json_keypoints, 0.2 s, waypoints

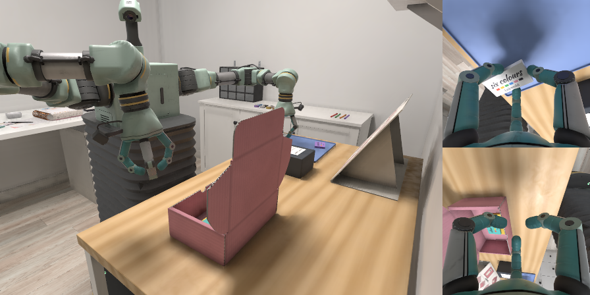R 463 -236 142, 13 9 -99, -87 48 -7, 35, tips 0 -25 133, 22 13 133, -22 13 133. L 382 491 66, 0 0 -100, 99 10 0, 46, tips 0 29 146, 28 -16 146, -27 -15 146. Base. Camera 941 -528 396, -64 70 -33, 74 68 1
{"right": {"points": [447.7, -246.5, 260.4, 487.3, -248.9, 143.9, 439.6, -222.7, 139.9], "thumb": [0.0, -25.3, 132.8], "index": [21.8, 12.8, 132.6], "middle": [-21.8, 12.7, 132.6]}, "left": {"points": [381.7, 491.0, 186.1, 414.7, 494.5, 66.1, 348.9, 487.7, 66.1], "thumb": [0.0, 29.3, 145.6], "index": [28.4, -16.1, 146.2], "middle": [-27.4, -15.2, 146.0]}, "base": [0.0, 0.0, 0.000]}

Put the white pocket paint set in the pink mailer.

{"right": {"points": [447.5, -246.6, 260.4, 487.0, -248.9, 143.9, 439.6, -222.9, 139.9], "thumb": [0.0, -25.8, 132.7], "index": [22.5, 12.6, 132.7], "middle": [-22.2, 13.2, 132.2]}, "left": {"points": [388.5, 469.5, 198.5, 413.8, 474.5, 78.5, 363.1, 464.6, 78.5], "thumb": [0.0, 18.4, 141.8], "index": [11.6, -7.1, 140.1], "middle": [-11.5, -7.1, 140.0]}}
